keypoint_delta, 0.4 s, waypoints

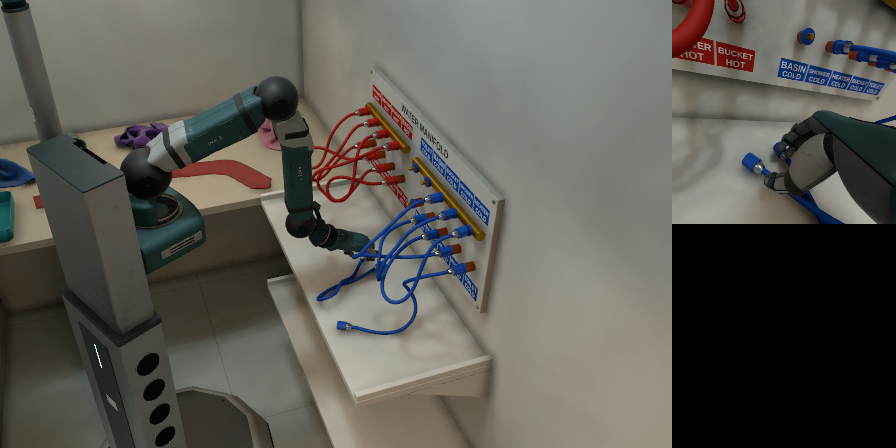R 62 1214 1510, 22 87 44, 96 -12 -24, 36, tips 15 21 125, 21 72 126, 4 71 125. Base. Camera 2046, 0 59 81, 100 0 0

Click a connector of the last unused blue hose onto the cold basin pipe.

R516518528495503495488505503t500502500i500499500m500500500 B500500500
